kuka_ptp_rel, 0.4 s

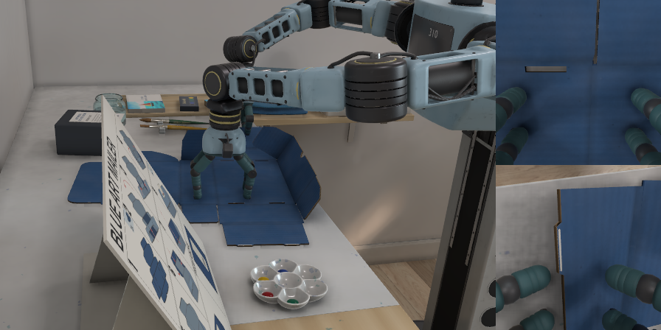R joints 94 58 -110 100 -78 64 127, 474 -222 13, 1 26 -97, -1 97 26, 34, tips 19 -25 110, 19 25 109, -19 25 109, -19 -25 110. L joints 85 23 -96 74 -93 81 52, 539 97 16, 1 0 -100, 100 0 1, 81, tips 18 49 131, 19 -48 130, -19 -51 131, -19 48 131. Torso joints 640. Base. Camera 623 1107 486, -12 -92 -38, -99 11 5

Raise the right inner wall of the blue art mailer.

R: PTP_REL {A1 1.80, A2 -3.61, A3 1.12, A4 1.39, A5 0.40, A6 1.28, A7 5.23}
R: GRIP(34.2)
L: PTP_REL {A1 0.02, A2 -0.03, A3 -0.06, A4 -0.02, A5 0.03, A6 -0.04, A7 0.01}
L: GRIP(80.4)
L: SET_ring({ring_x 0.0, ring_y 1.5, ring_z -0.4})
